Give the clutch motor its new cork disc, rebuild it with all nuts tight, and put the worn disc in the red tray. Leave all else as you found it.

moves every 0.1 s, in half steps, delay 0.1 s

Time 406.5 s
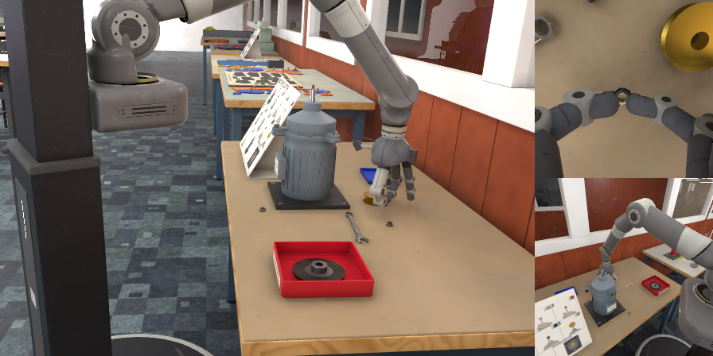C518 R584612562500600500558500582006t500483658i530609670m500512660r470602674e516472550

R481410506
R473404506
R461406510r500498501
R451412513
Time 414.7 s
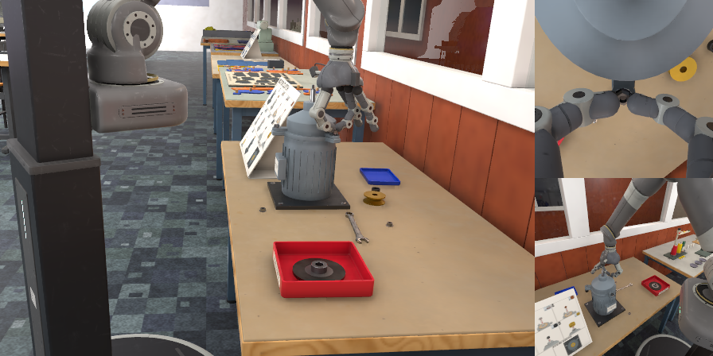C518 R549568570500600500581500558007t500484658i530614665m500513660r470612667e479431553

R500500498500516500500t500501499i500501499m500497499r500501499
R500502500498438500500t500499500i500506496m500501500r500505497
R500502500500402500500t500498500
R500500500500394500500t500501500i500514490m500498500r500516488
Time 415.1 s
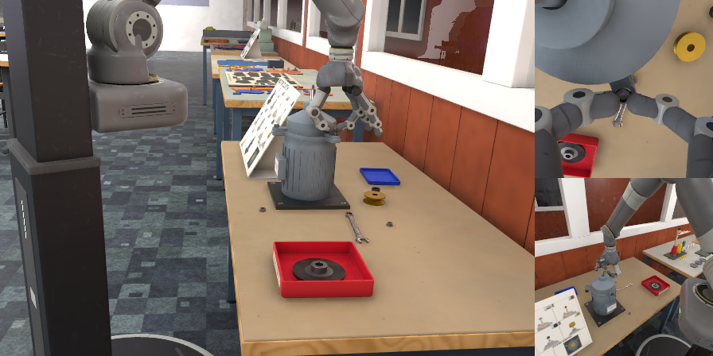C518 R549568570500600500596500527006t500484658i530610668m500513660r470608669e478432554

R498500500500392500500t500504499i500509494m500494498r500511492
R498500502500408500500t500504498i500501500m500494497r500503498
R500500500500484500500i500497503m500494497r500494505
R500502500500566500500t500504498i500495504m500493497r500492506
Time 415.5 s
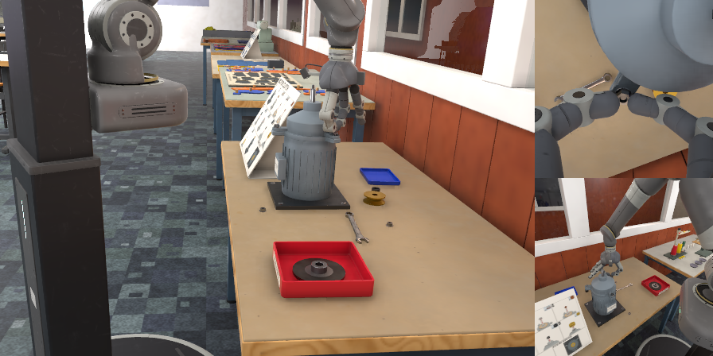C518 R549568570500600500540500592007t500484658i530621660m500514660r470621660e481430546

R500502498500602500500i500496503r500492506
R500500498500608500500t500505497i500495503m500492496r500493505e482508538
R500502498500606500500i500497502m500491495r500492505
R500502498500590500500t500504498m500493497r500495503
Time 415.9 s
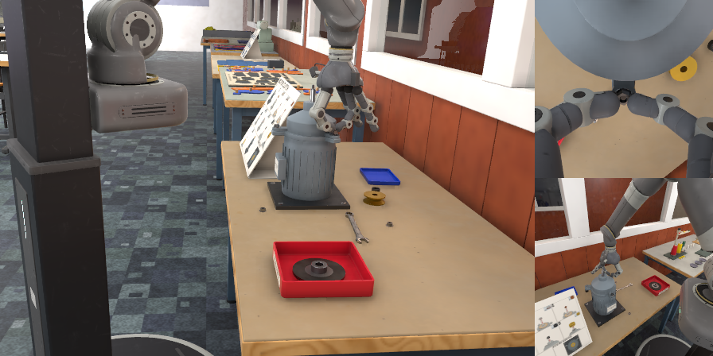C518 R549568570500600500587500549007t500484658i530612667m500514660r470612667e479431552

R500500498500516500500t500501499i500504498m500498499r500501499
R500500500500436500500t500499500i500505496m500501500r500505497
R500500500500400500500t500498500
R500500500500394500500t500501500i500514489m500498500r500515488
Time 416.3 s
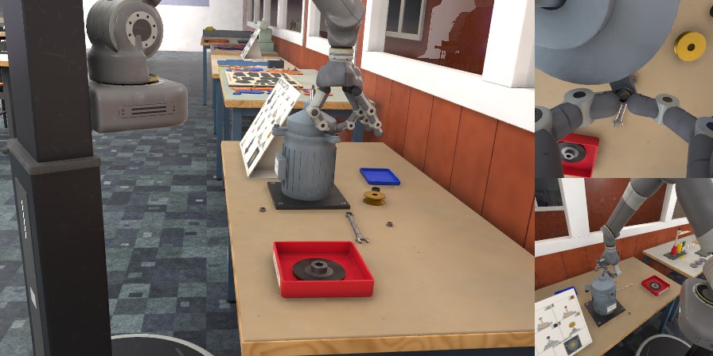C518 R549568570500600500596500527006t500484658i530610669m500513660r470608669e478432554

R498500502500400500500t500503499i500510492m500495498r500510492
R498500502500410500500t500504498i500502498m500494497r500503498
R500500500500446500500i500497503m500494497r500494505
R500500500500482500500t500504498i500497502m500493497r500492506
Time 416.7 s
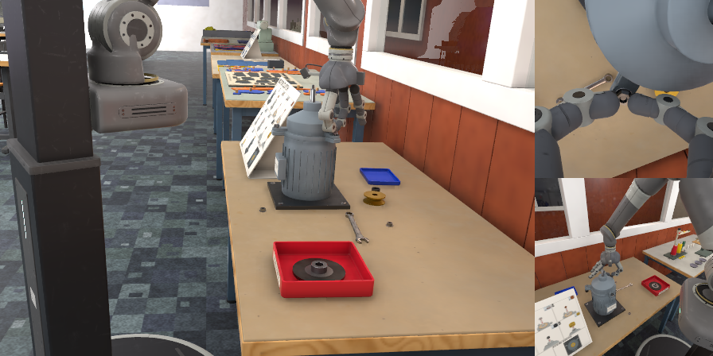C518 R548568570500600500542500591007t500484658i530619662m500514660r470621660e481430547

Rt500505498i500498502r500492506
Rt500505497i500496503m500492496r500492505
R500502500500506500500t500506497i500495504m500491496r500492505
R500502500500540500500i500494504r500492505
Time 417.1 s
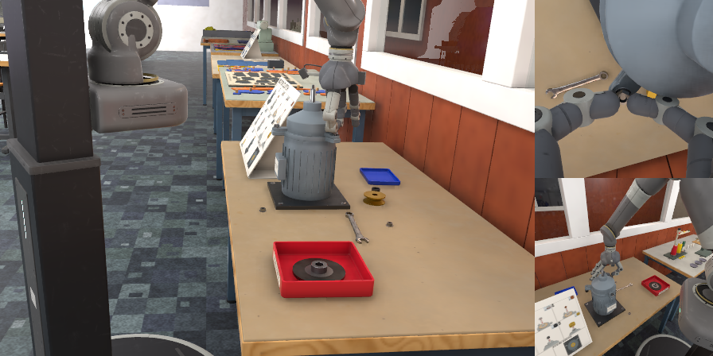C518 R549568571500600500535500594006t500484658i530616665m500513660r470611668e482430546

R500502500500576500500i500494504r500492505
R500502498500596500500i500496503m500492496r500492504e484504537
R500502498500604500500i500495503
R500502498500606500500
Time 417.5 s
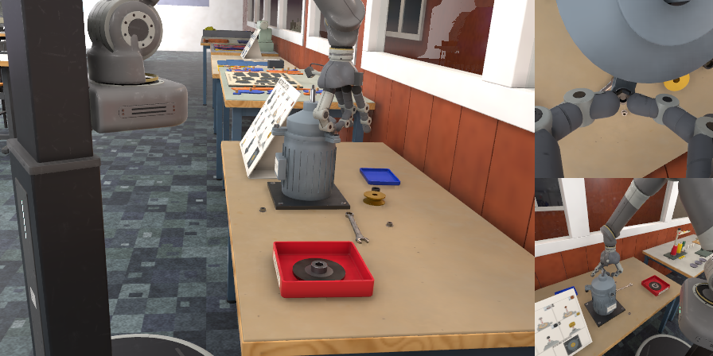C518 R549568570500600500575500566006t500484658i530609669m500513660r470601673e480431550

R500502498500590500500t500504498i500499501m500494497r500498501
R500502500498516500500t500501499i500503498m500498499r500501500
R500502500498438500500t500499500m500501500
R500502500500402500500t500498500i500502499m500502500r500502499
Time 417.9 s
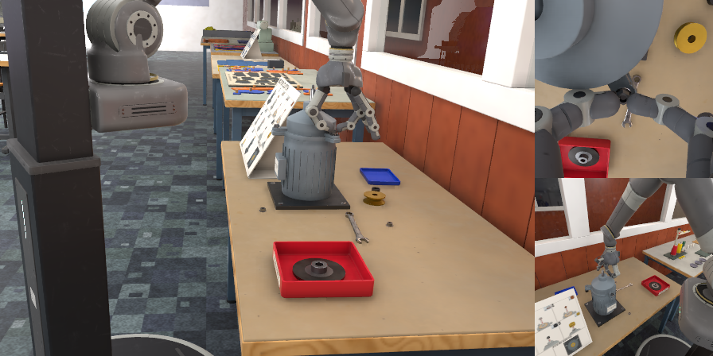C518 R549568570500600500598500520006t500484658i530607671m500513660r470598675e478432556

R500500500502394500500t500501500i500517487m500499500r500526482
R500500500500392500500t500503499i500513489m500495498r500523485
R500500500500406500500t500504498i500508493m500494497r500513491
R498500502500484500500i500498501r500497502
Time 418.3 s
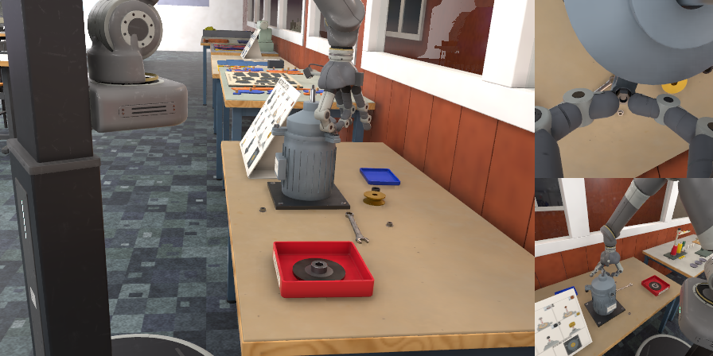C518 R549568570500600500555500584008t500483658i530619662m500514660r470617664e481430548

R500500500500566500500t500504498i500493505m500494497
R500500500500602500500i500492506m500493497r500492506
R500500500500608500500t500505497i500492505m500492496r500492505e482508538
R500502498500606500500i500492505r500492505
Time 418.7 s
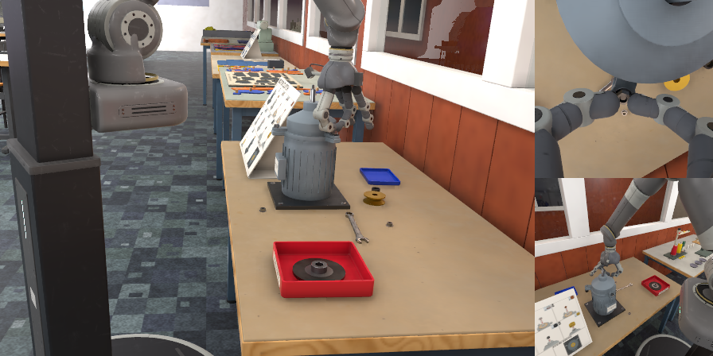C518 R549568570500600500575500566007t500484658i530614665m500514660r470614666e480431550

R500500500500588500500t500504498i500495503m500494497
R500500500500514500500t500501499i500501499m500498499r500502499
R500500500500436500500t500499500i500505497m500501500r500505497
R500500500500402500500
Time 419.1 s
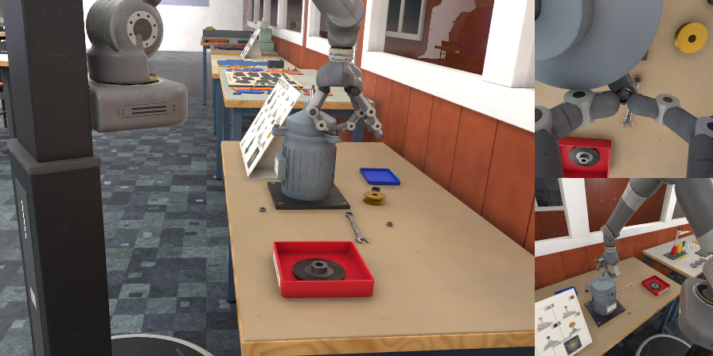C518 R549568570500600500598500520007t500484658i530608669m500513660r470607670e478432555

R500500502500394500500t500501500i500515490m500499500r500515488
R498500502500392500500t500503499i500510493m500496498r500511491
R500500498500408500500t500504498i500501499m500494497r500503498
R502500498500484500500i500495504m500494497r500495504
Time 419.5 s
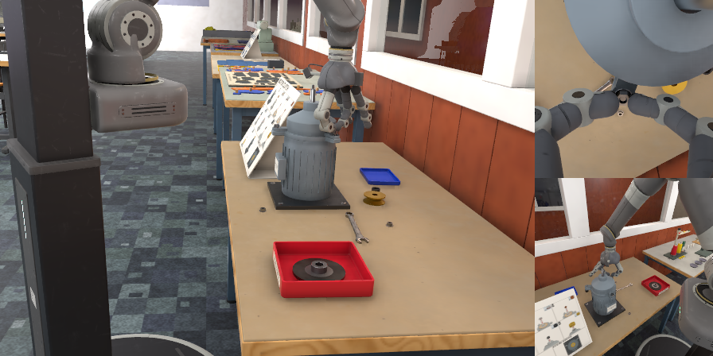C518 R548568571500600500555500584008t500483658i530622659m500514660r470619661e481430548

R502500498500566500500t500504498i500494504m500493497r500493505e488504525
R502500498500602500500t500505497i500497502m500492496r500492506
R500500498500608500500i500497502r500492505
R500502498500606500500i500499501r500492505
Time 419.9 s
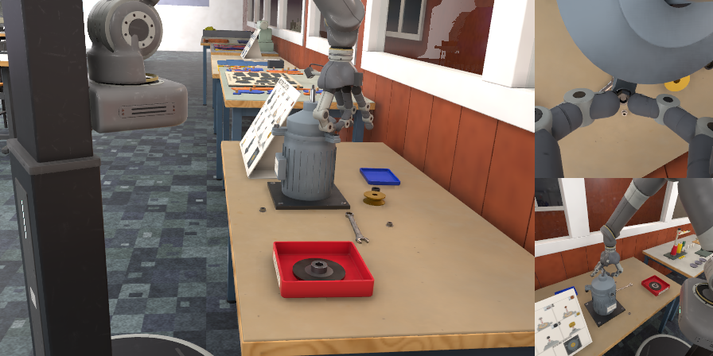C518 R549568570500600500575500566007t500484658i530610669m500514660r470613665e480431551

R500500498500590500500t500504498m500494497r500495503
R500500500500516500500t500501499m500498499r500502499
R500500500500436500500t500499500m500501500r500505497
R500500498500402500500r500505497
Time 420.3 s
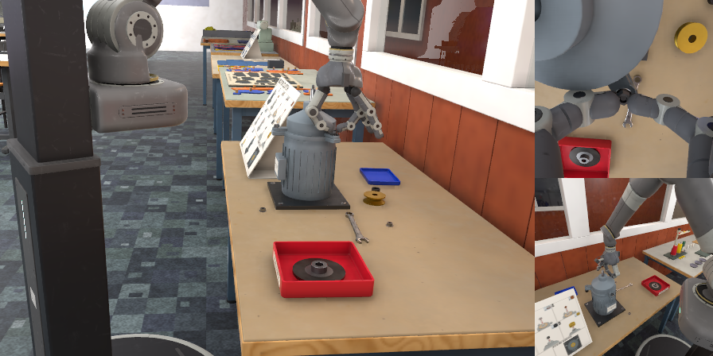C518 R549568570500600500599500514007t500484658i530608670m500514660r470607670e478432555

R500500500500394500500t500501500i500515488m500499500r500515489
R498500504500392500500t500503499m500495498r500511492
R498500502500406500500i500509493r500503498
R500500500500484500500t500504498i500500499m500494497r500494505
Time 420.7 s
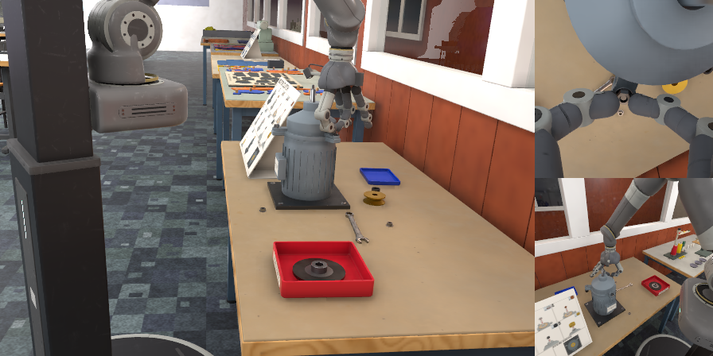C518 R549568570500600500555500584008t500484658i530617664m500514660r470620661e481431548

R500500500500566500500t500504498i500495504m500494497r500492506e490504525
R502500500500602500500t500505497i500494504m500493496r500492506
R502500498500608500500i500496503m500492496r500492505
R500500498500606500500i500497502r500492505
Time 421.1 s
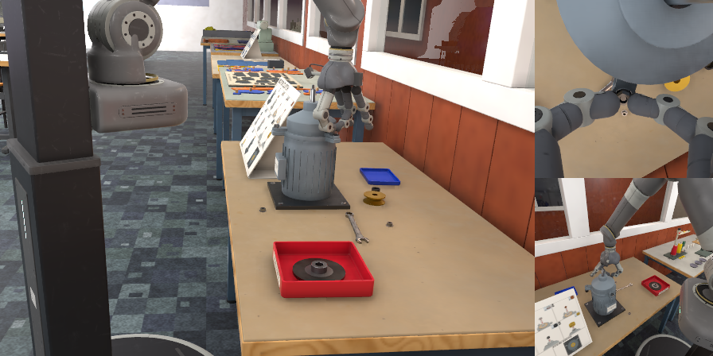C518 R548568570500600500568500574007t500484658i530614666m500514660r470614665e480431550

R500500498500590498500t500504498m500494497r500495503
R500500498500516498500t500501499i500502499m500498499r500502499
R500500498500436500500t500499500m500501500r500505497
R500500500500400500500r500505497
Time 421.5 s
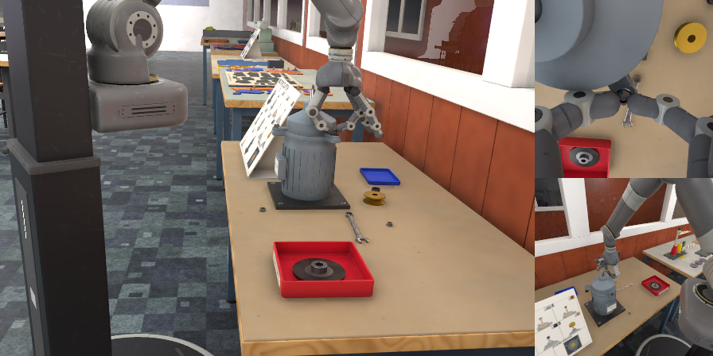C518 R549568570500600500598500519006t500484658i530607671m500513660r470607670e478432555

R500500502500394500500t500501500i500516487m500499500r500515488
R500500502500394500500t500503499i500513489m500496498r500511491e515496473
R500500500500408500500t500505498i500506495m500493497r500501499
R500500500500484500500t500506497i500493505m500492496r500492506
